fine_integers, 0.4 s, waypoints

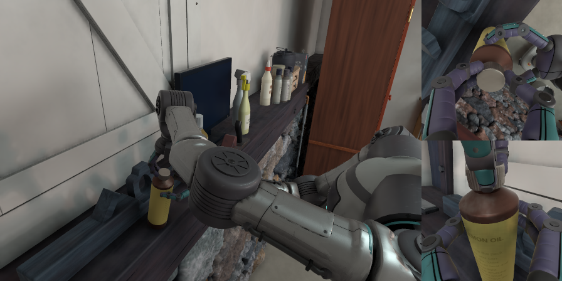R 476 51 136, 76 63 12, 60 -77 22, 43, tips 0 -28 96, 8 26 97, -8 26 97. L 469 54 177, 27 -8 -96, -82 -54 -18, 19, tips 0 16 95, 8 -13 96, -8 -16 96. Camera 120 489 509, 43 -80 -42, -88 -47 1
47613,5066,13585,-16916,-8360,-20605,4265,0,-2810,9596,760,2586,9654,-760,2584,9657,46865,5381,17724,-26740,14667,-4213,1918,0,1585,9523,760,-1295,9625,-760,-1630,9635

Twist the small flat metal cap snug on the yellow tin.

47671,5019,13409,-16934,-8428,-20552,2770,0,333,8483,760,-107,8765,-760,-197,8764,46895,5381,17702,-26713,14728,-4200,2328,0,1843,9503,760,-1553,9641,-760,-1947,9645
